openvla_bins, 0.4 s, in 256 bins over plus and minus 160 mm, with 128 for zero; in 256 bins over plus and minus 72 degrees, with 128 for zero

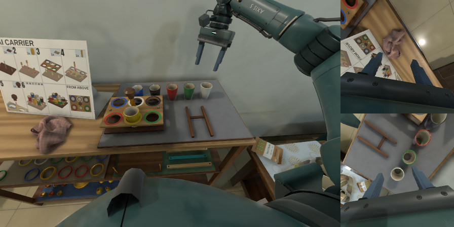R 143 -193 501, -16 79 59, -77 -47 43, 70. L -458 -44 286, 3 60 80, -73 56 -39, 70. Base. Head -14 46. Camera 1211, 0 -70 -72

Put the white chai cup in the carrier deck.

145 159 175 125 130 131 162 128 128 128 128 128 128 163 128 128 128 128 128
